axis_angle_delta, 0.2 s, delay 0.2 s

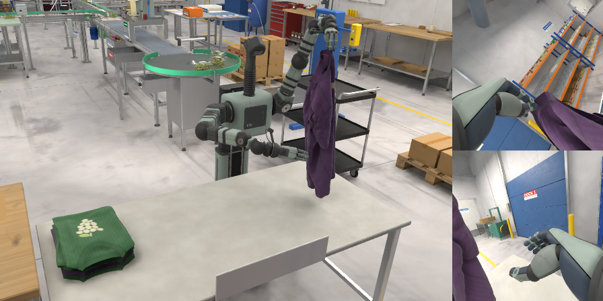R 629 -85 1150, -17 89 -42, 95 26 18, 49, tips 12 9 105, 17 70 106, 3 70 105, -11 71 102. L 509 113 1570, 47 -32 -82, -68 47 -57, 0, tips 9 -39 104, 17 -32 101, 8 -48 108, -10 -38 102. Base. Camera 1874 -1167 1925, -79 44 -43, 48 88 2

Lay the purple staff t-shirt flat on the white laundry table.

right position: -0.1 0.9 0.2; rotation: 0.48 0.83 0.30 1.2; gripper: 4.4; thumb: 0.0 0.4 0.0; index: 0.0 -0.2 0.0; middle: 0.0 -0.2 0.0; ring: 0.0 -0.4 0.0
left position: 0.0 0.0 0.0; rotation: 0.15 -0.97 -0.19 0.1; thumb: 0.8 -2.9 -1.7; index: -0.2 1.0 -0.6; middle: -0.4 1.6 -0.8; ring: 0.0 0.0 0.0
base: 0.0 0.0 0.0
